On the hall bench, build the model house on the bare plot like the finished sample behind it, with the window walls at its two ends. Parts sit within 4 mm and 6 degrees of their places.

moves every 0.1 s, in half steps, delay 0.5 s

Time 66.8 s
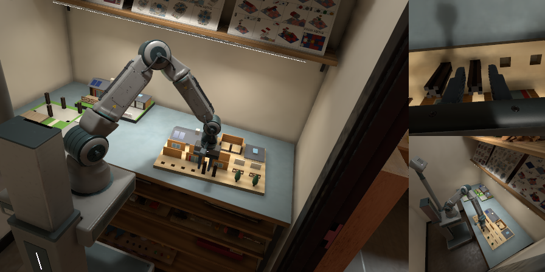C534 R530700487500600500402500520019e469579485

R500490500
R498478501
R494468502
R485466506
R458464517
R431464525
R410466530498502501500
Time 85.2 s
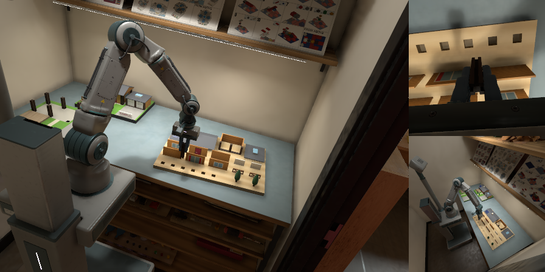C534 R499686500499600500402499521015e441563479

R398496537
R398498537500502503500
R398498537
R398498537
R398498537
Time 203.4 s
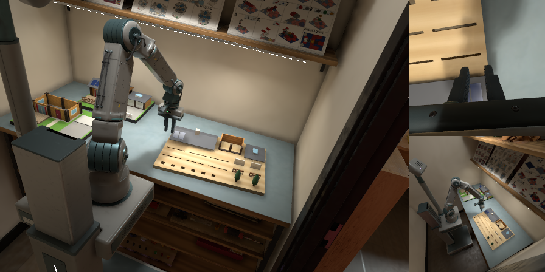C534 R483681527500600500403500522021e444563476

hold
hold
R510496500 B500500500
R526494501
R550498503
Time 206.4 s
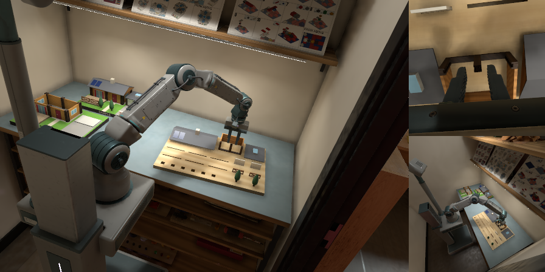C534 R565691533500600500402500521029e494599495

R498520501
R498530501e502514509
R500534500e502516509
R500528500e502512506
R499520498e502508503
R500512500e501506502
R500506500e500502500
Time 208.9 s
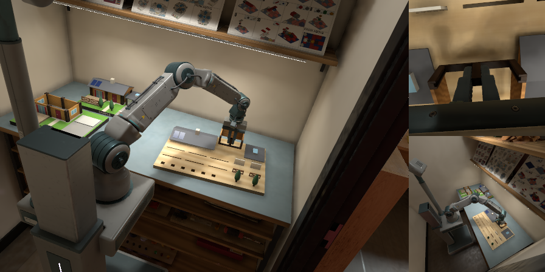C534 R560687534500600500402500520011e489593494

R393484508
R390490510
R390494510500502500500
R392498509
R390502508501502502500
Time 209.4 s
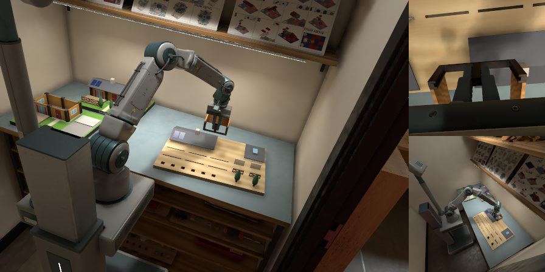C534 R535674536500600501402500521011e469577490

R392504509e446480481
R392506509e445484484
R390508510
R392510509
R392510509501502502500
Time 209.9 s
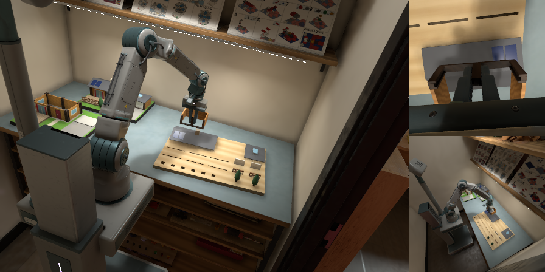C534 R506673539500600501403500522011e453568483

R392512509
R392514509
R392514509
R392514509500502500500
R392516509
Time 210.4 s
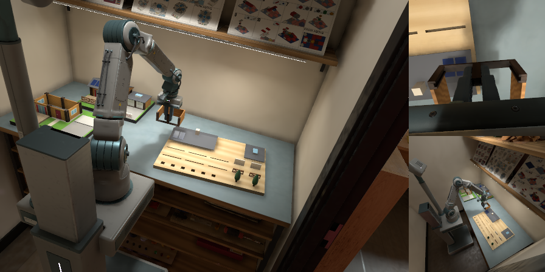C534 R476675541500600501403500523011e440565479

R392516509501502502500
R393516508e450510500
R393516508
R392516509
R392518509
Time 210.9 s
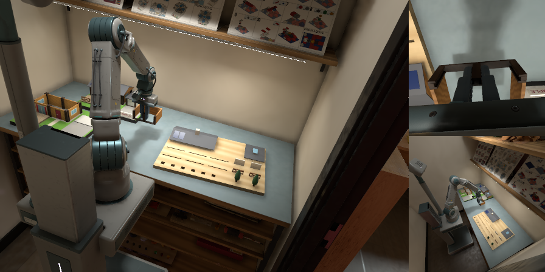C534 R447679544500600502403500524011e429565478

R393518508501502502500
R393518508
R394520510
R394522510
R400524508501502502500
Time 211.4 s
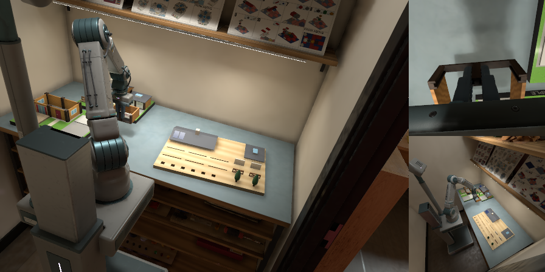C534 R418683546500600502403499525011e415569479

R409524506
R429524506e455532504
R448522504e465528504
R471522502
R491520502
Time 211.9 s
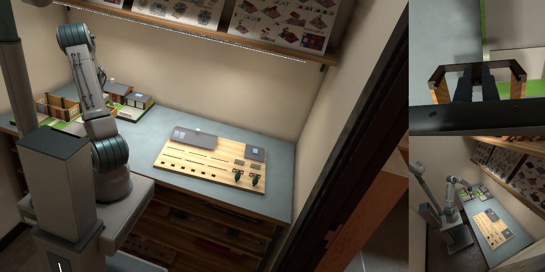C534 R389689549499600502403499526011e402577481

R501514502
R500508500
hold
hold
hold
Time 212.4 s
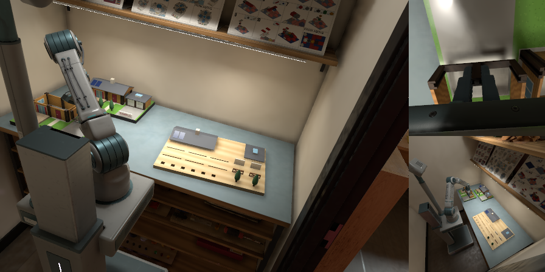C534 R375695550499600503404498527011e394583483

R501500502
R503502500502500499500
R503504500
R502504499
R500504500
R500504500
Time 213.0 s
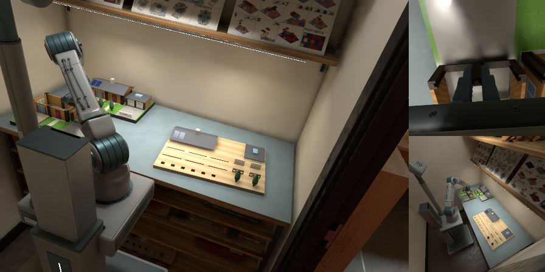C534 R375697550499600503404498527011e394584483

R501504502
R500504503
hold
R498500501
R498500501
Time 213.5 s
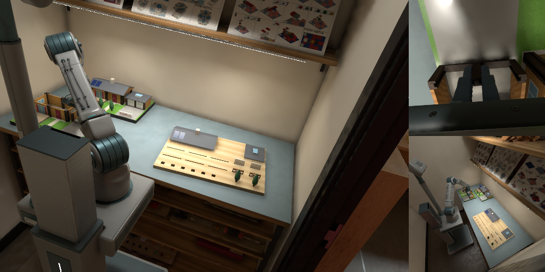C534 R375698550499600503404498527011e393584483

R501502502499502498500
R500504500496502498500
R500504500496500498500
hold
R502500499
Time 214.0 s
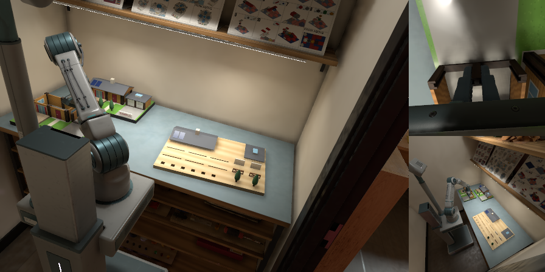C534 R375699551499600503404498527011e393585484

hold
R500500500
hold
R500500500498500501517
hold
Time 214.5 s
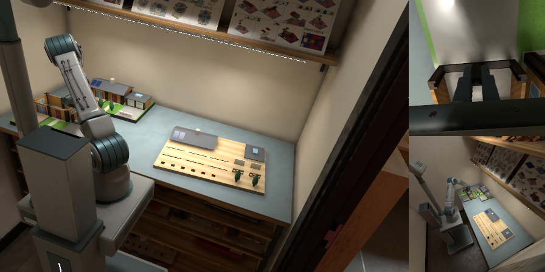C534 R375700551500600501404500528011e392586485

hold
hold
hold
hold
R500488500
R500472500
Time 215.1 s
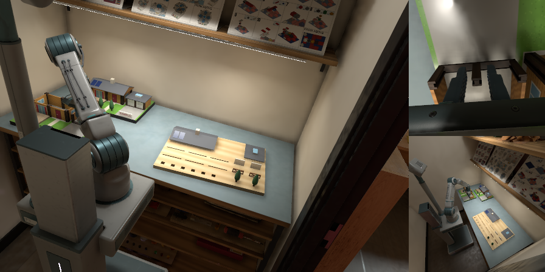C534 R375700551500600501404500527028e393586485

R504456499
R513448498500496500500
R540448493499490498500
R568456487499484498500
R591468481500480500500
R603478480500476500500
R606486478500476500500
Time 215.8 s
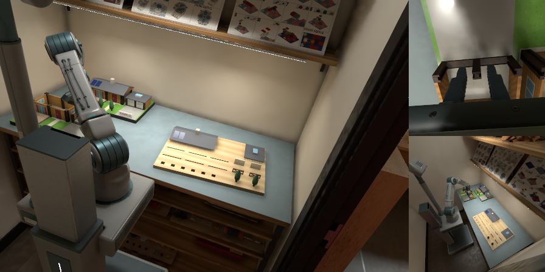C534 R375693551500600501404500527028e395582482

R606490478500476500500
R606494478499476498500e550474490
R607496479499474498500e547480492
R606498480499474498500
R607500479500476500500
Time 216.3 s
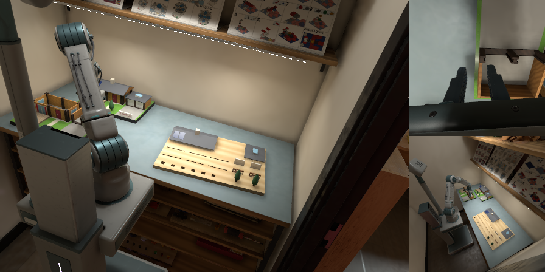C534 R396684546500600501400500510028e410570478

R606502478500476500500
R606502478500474500500
R606504478499474498500
R606504478499476498500
R607504479500476500500
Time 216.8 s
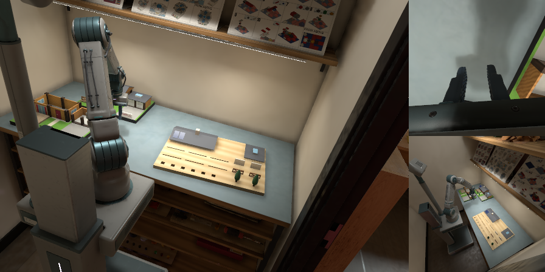C534 R425683540500600501401500486028e425565476

R606506478500474500500e544500505
R606508478499474498500
R604508479499476498492
R607506479500476500500
R608506476500474500500
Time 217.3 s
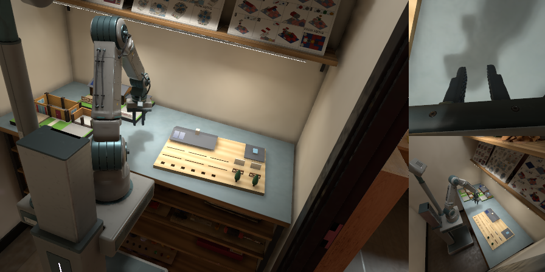C534 R453684534500600500407500464028e439563475

R606508478500474500500
R604508479502476499500
R604508479502476499500
R606508478499474498500e553518510
R606510478499474498500e554522509
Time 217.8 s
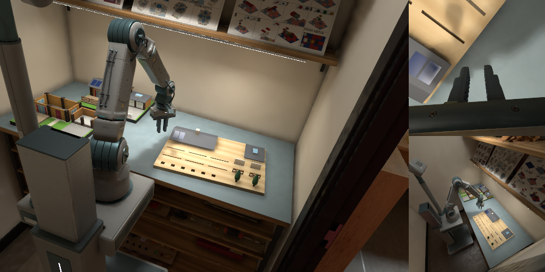C534 R482685528499600500418500443020e453564477

R606510478500474500500e559524505
R606508478500476500500
R606508478502476499500
R604510479502474499500
R604510479500474500500
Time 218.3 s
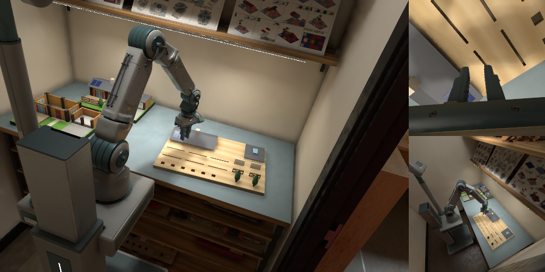C534 R510688522500600500434500425020e468569479

R604510479500476500500
R604510479500476500500
R602510478500476497500
R594512482500478497500
R578512484500482500500e548542497
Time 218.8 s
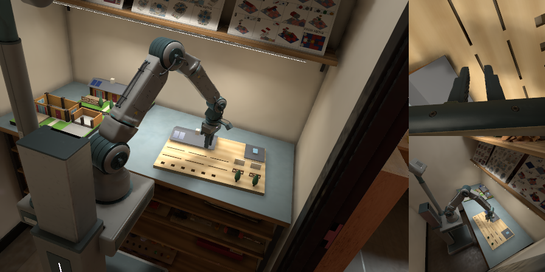C534 R539690516500600500453500412020e486577478

R563510487500484500500
R544510492502490499500
R525510494502494499500
R510506497
R503504500
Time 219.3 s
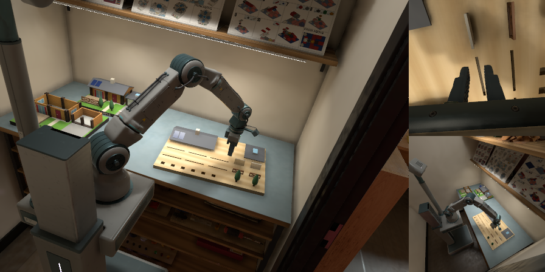C534 R566693511500600500473500404020e503588476

R500504500
R500502500
hold
hold
R500508500
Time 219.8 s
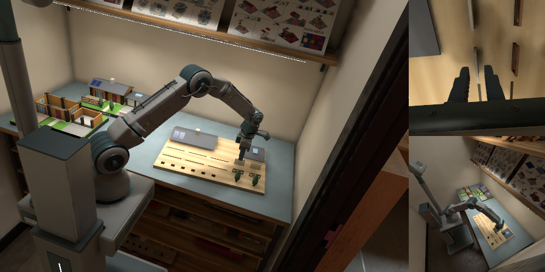C534 R574695509500600500480500402020e507593475

R499516498
R497524500
R497526500
R498524501499498498500
R500516500
R500508500500500500500
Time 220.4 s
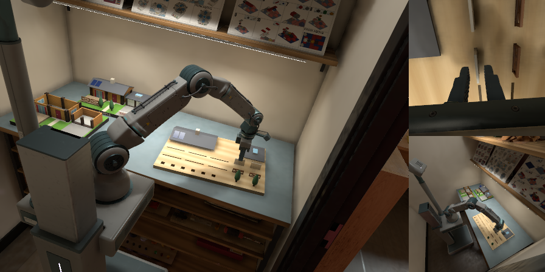C534 R574697509500600500480500402020e508594475

R502504499
hold
hold
R498500501500500500479
hold
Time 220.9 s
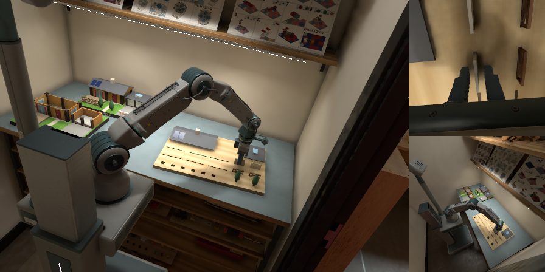C534 R574702509500600500481500402020e509596476

R500500500
hold
hold
hold
R500490500
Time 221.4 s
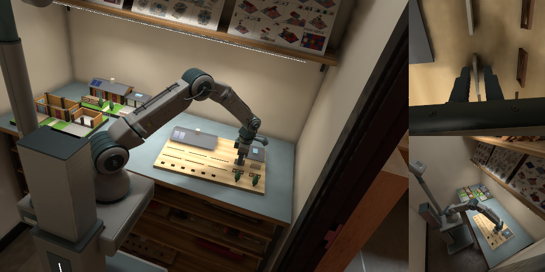C534 R574703509500600500480500402003e509596476

R497480500
R488468501
R474464505
R447464513
R420468517
R403472521500502503500
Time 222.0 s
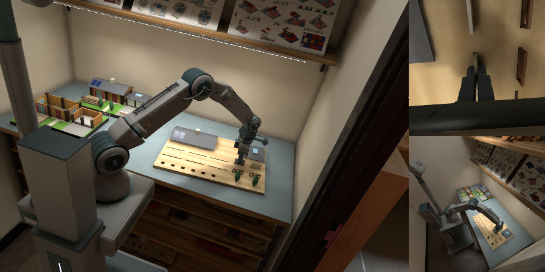C534 R574701509500600500480500402003e508595476

R398478522e436452505
R396482521e435456507
R394484522
R396484521500502503500
R396488521
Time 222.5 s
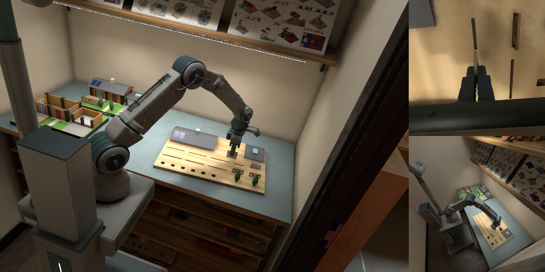C534 R558692513500600500480500402003e497583475

R397488523
R396488521
R396490521501502502500
R396492521
R397490523
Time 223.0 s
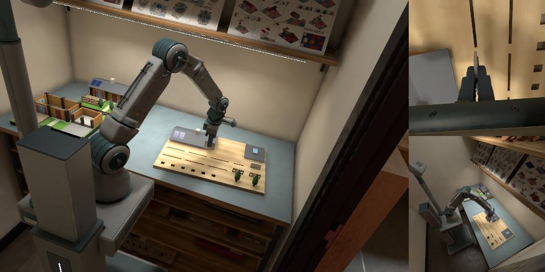C534 R530688518499600500479500402003e481572476

R395490524500500503500
R396492521
R396492521500502503500e449488499
R396494521
R394494522
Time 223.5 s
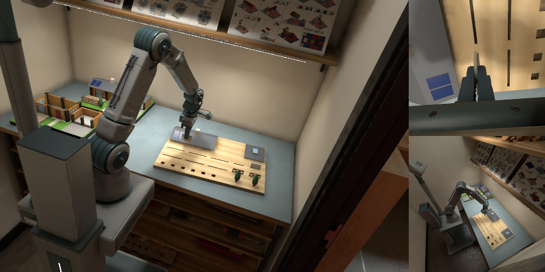C534 R501685524498600501478501402003e466565474

R397494523501500502500
R396492521501502502500
R396494521
R394494522500500503500
R396496521
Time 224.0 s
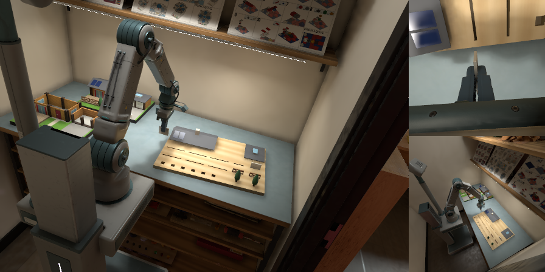C534 R473683530497600501477500403003e453562473

R396496521501502502500
R394494522501502502500
R394494522
R396496521
R396498521501502502500
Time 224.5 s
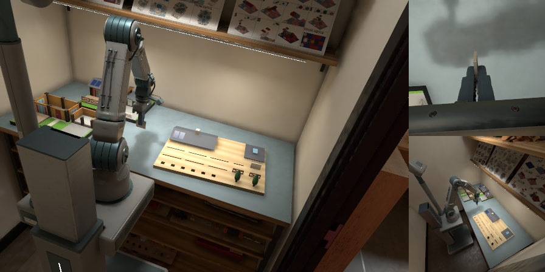C534 R445682536496600501476500403003e443562474

R397498523
R396498521e452516516
R396498521500500503500e450520517
R396500521
R396500521501502502500
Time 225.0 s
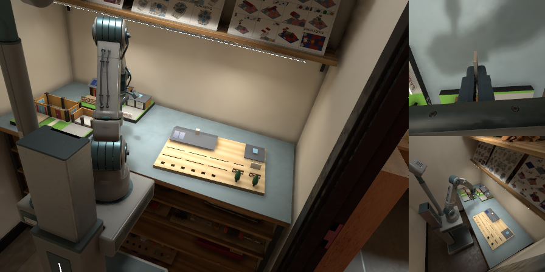C534 R417681542495600502475500403003e433564477

R396502521
R406504518501500502500
R418508517500500503500
R437510513
R454514509501500502500
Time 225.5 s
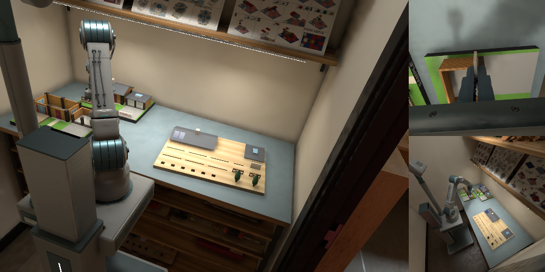C534 R388680548494600502474500404003e420570483

R476516505
R491518502
R498512501
R500508500
hold
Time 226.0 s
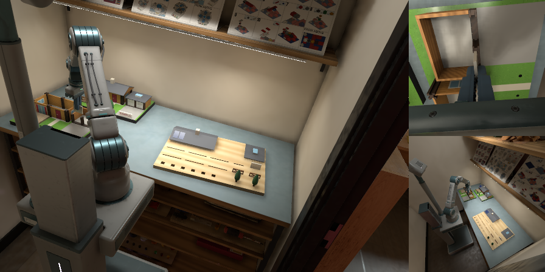C534 R368683552493600502473500404003e410577488

hold
hold
R502500499
R504502499500502500500
R506504498
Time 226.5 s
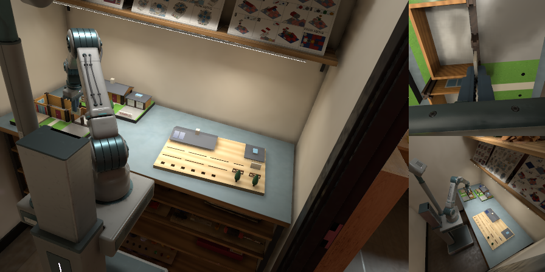C534 R367686553493600503473501404003e409579489

R504506499
R502506499499500498500
R502506499
R502504499
R502502499
R502502499
R502504499
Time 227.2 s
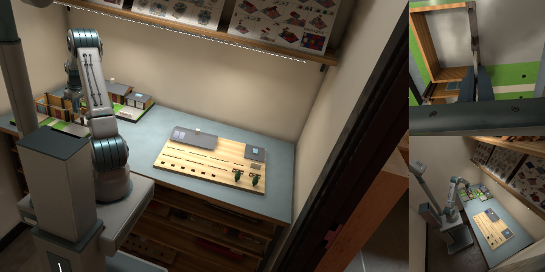C534 R368687552493600502472500404003e409579489

hold
R502504499499500498500
R500506500499500496500
R500508500498500494500
R500508500497500492500
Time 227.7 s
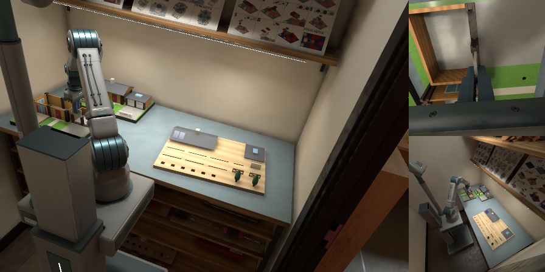C534 R368688552494600502472500404003e409580489

R500510500497500492500
R500512500
R500510500500500497500
R500510500
R500510500
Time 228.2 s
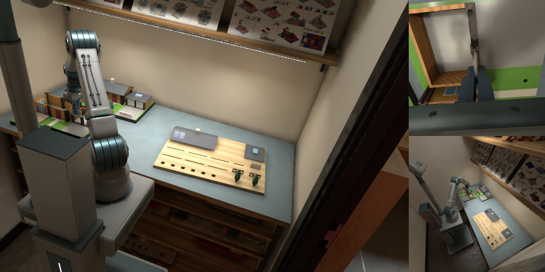C534 R368689552497600501473500404003e407581490

R500510500
R500508500
R500510500
R500510500
R500510500
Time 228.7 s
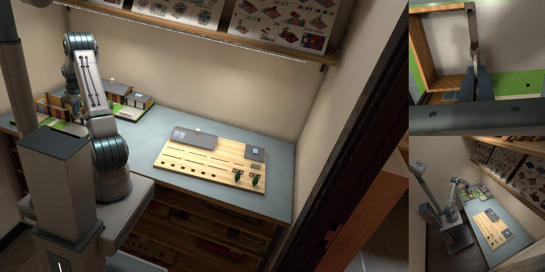C534 R368692552500600500472500404003e405583491

R500508500
R502508499
R502510499
R502510499
R500510500
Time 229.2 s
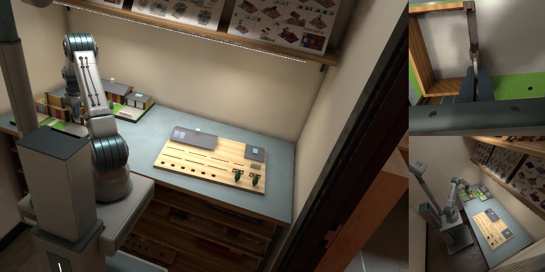C534 R368695552500600500472500404003e404585492

R500510500
hold
R500502500
hold
hold
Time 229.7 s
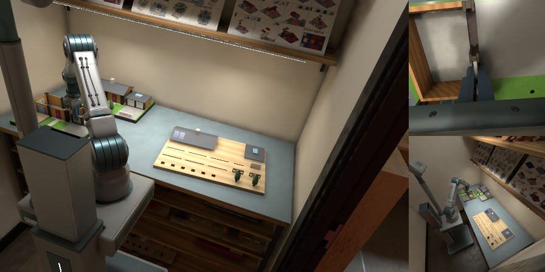C534 R368697552500600500473500404003e404586493

R500502500500500500518
hold
hold
hold
hold
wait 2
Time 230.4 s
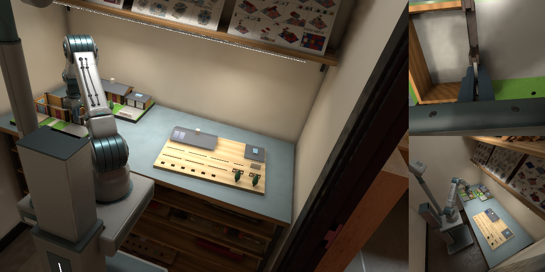C534 R368698552500600500473500404021e403586493

R502486499
R502472499
R509458498
R522454496e514470479
R550454490e529460475
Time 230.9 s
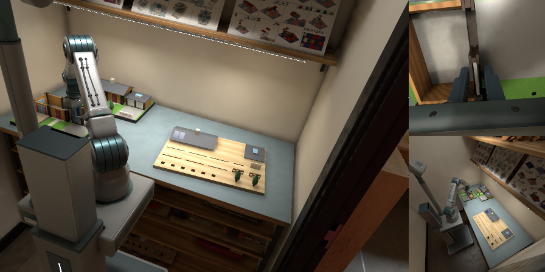C534 R368698552500600500473500404021e403586493

R578462484e545456473
R598472481e554456475
R603480480500498500500e555460476
R604486479e553464477
R607490479e552470479
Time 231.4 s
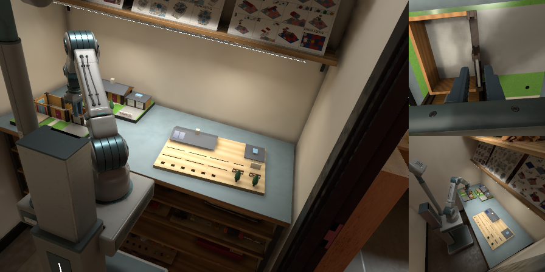C534 R373688551500600501473501404021e408579489

R609494478e550474480
R606496478e548478481
R606498478500498500500e546482481
R606498478
R607500479
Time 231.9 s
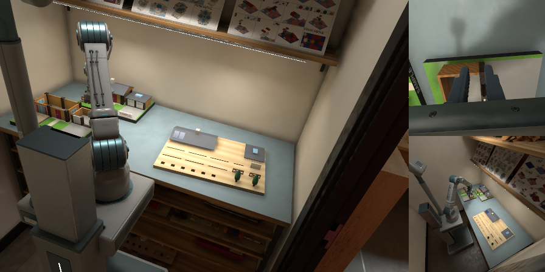C534 R401683546500600501473501404021e422569482

R607500479
R607502479
R606502478499498498500
R608504476
R607504479
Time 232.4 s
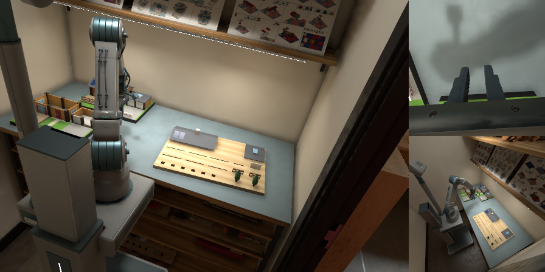C534 R429683540500600501474501403021e435564477

R607504479
R606506478
R606506478500498500500
R606506478e538506504
R606508478
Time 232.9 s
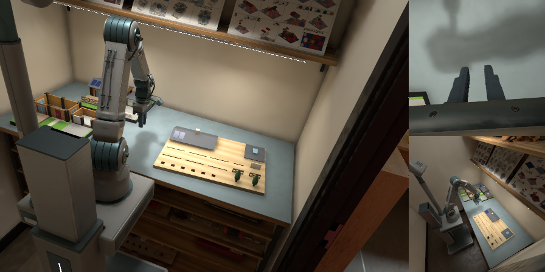C534 R458684534500600500475500403021e447562474

R607508479
R607506479
R606506478499498498500
R606506478
R606508478
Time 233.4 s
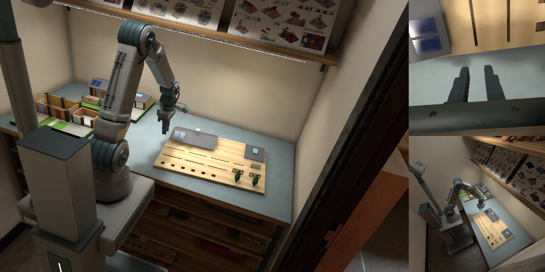C534 R486685528499600500476500403021e458564475

R606508478502500499500
R606508478
R606508478500498500500e554530505
R606508478
R606508478
